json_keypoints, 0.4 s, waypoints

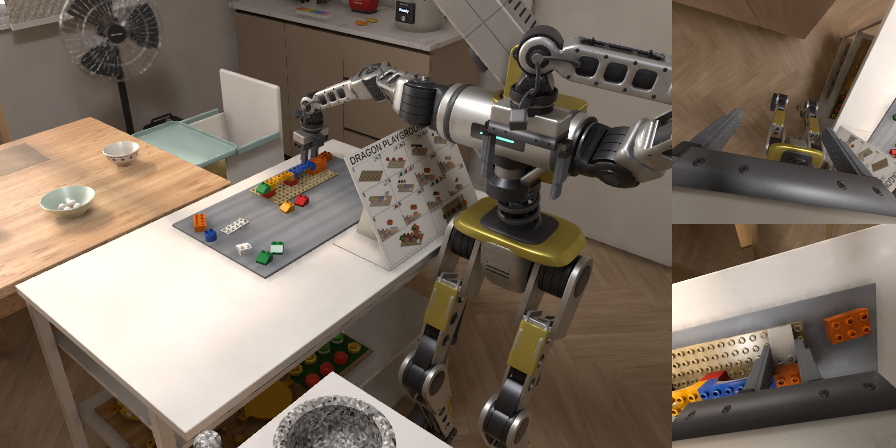R -129 -753 34, 0 -14 -99, -100 1 0, 30. L 308 146 445, 0 0 -100, 0 -100 0, 110. Base. Camera 1193 533 924, -64 -57 -52, -66 75 -1
{"right": {"points": [-128.9, -736.7, 153.1, -103.8, -753.8, 34.3, -154.2, -753.1, 34.2]}, "left": {"points": [308.3, 146.1, 565.3, 308.3, 81.1, 445.4, 308.3, 211.1, 445.3]}, "base": [0.0, 0.0, 0.000]}

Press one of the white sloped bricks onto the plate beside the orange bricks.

{"right": {"points": [-128.6, -736.7, 154.5, -96.7, -753.9, 35.6, -161.0, -752.8, 35.6]}, "left": {"points": [308.5, 146.6, 565.6, 308.5, 81.6, 445.6, 308.5, 211.6, 445.5]}, "base": [-0.2, 0.1, 0.000]}
